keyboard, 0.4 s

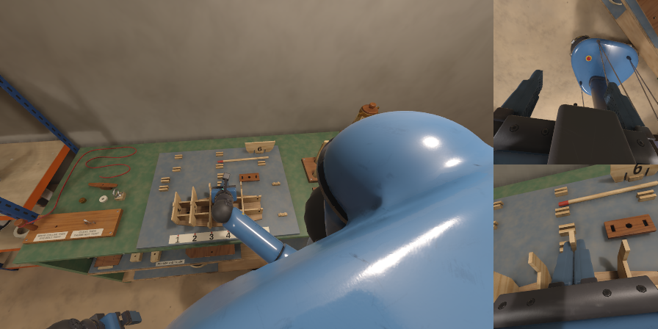R -96 717 433, -8 58 81, 100 0 9, 5. L -369 728 -58, 0 100 0, 79 0 62, 94. Base. Head -38 53. Camera 1713, 0 80 60, 100 0 0

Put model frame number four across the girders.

R> f10 x5
